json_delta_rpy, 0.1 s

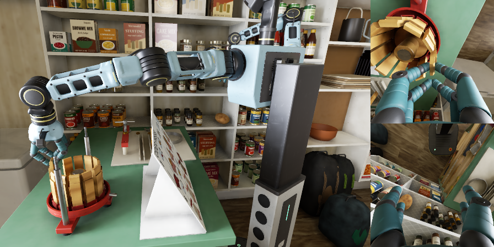R 376 -166 358, 0 0 -100, 0 100 0, 112, tips 19 -66 131, 19 66 131, -19 66 131, -19 -66 131. L 215 784 182, 24 -4 -97, 27 96 3, 3, tips 19 10 130, 19 -10 130, -19 -6 129, -19 4 129. Base. Camera -519 825 507, 76 -57 -31, -59 -81 3

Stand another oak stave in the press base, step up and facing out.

{"left": {"position": {"x": 0.0, "y": 0.0, "z": -6.1}, "grip": 0.00}}
